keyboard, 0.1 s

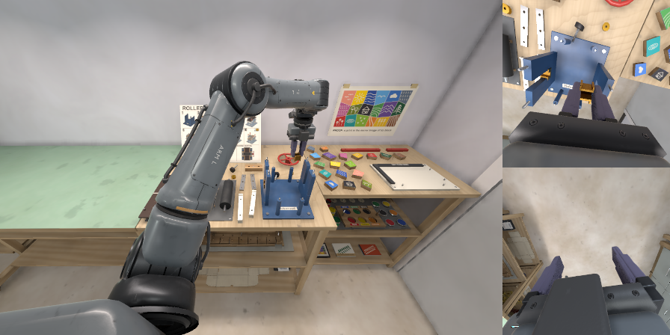R 298 343 -384, 0 100 0, 12 0 -99, 94. L 192 379 617, 0 100 0, 100 0 7, 25. Base. Head 83 36. Camera 603, 0 59 80, 100 0 0

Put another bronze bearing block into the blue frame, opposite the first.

L> d14 r1 s9 e1 x23
